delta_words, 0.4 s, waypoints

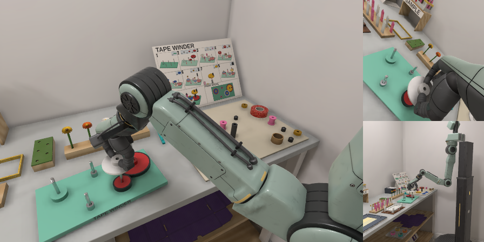R -161 382 399, 0 100 0, -71 0 70, 14, tips 23 33 129, 24 78 130, 9 54 76, -13 51 67. Base. Camera 483, 0 54 84, 100 0 0

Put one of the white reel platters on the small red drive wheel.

R right 1 down 6 tipaway 0 close 14t501505498i501496499m500500500r500499501 B500500499
